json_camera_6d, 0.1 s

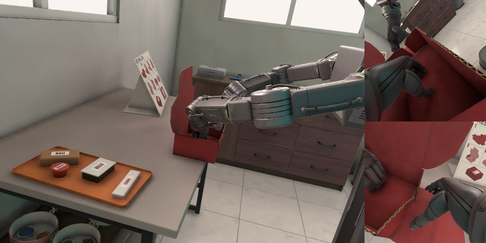R 108 16 1228, -22 97 -9, -96 -20 20, 81, tips 13 -10 103, 17 87 105, 3 89 105, -10 90 102, -23 87 86. L 71 98 1076, -13 93 35, -28 30 -91, 38, tips 10 -16 104, 17 -67 105, 4 -67 105, -10 -68 102, -24 -70 92. Base. Camera 1261, 12 -93 -34
{"right": {"position": [0.108, 0.016, 1.228], "rotation": [-0.177, -0.125, -0.976, -0.960, -0.197, 0.200], "gripper": 0.081, "thumb": [0.013, -0.010, 0.103], "index": [0.017, 0.087, 0.105], "middle": [0.003, 0.089, 0.105], "ring": [-0.010, 0.090, 0.102], "little": [-0.023, 0.087, 0.086]}, "left": {"position": [0.071, 0.098, 1.076], "rotation": [0.953, 0.212, -0.218, -0.276, 0.301, -0.913], "gripper": 0.038, "thumb": [0.010, -0.016, 0.104], "index": [0.017, -0.067, 0.105], "middle": [0.004, -0.067, 0.105], "ring": [-0.010, -0.068, 0.102], "little": [-0.024, -0.070, 0.092]}, "base": [0.000, 0.000, 0.000]}

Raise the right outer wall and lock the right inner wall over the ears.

{"right": {"position": [0.106, 0.017, 1.228], "rotation": [-0.178, -0.125, -0.976, -0.960, -0.194, 0.200], "gripper": 0.080, "thumb": [0.013, -0.010, 0.103], "index": [0.017, 0.089, 0.104], "middle": [0.003, 0.089, 0.105], "ring": [-0.010, 0.090, 0.102], "little": [-0.023, 0.088, 0.085]}, "left": {"position": [0.069, 0.113, 1.079], "rotation": [0.953, 0.207, -0.222, -0.277, 0.295, -0.915], "gripper": 0.046, "thumb": [0.015, -0.009, 0.105], "index": [0.017, -0.065, 0.106], "middle": [0.003, -0.070, 0.106], "ring": [-0.010, -0.068, 0.102], "little": [-0.024, -0.070, 0.092]}, "base": [0.000, 0.000, 0.000]}
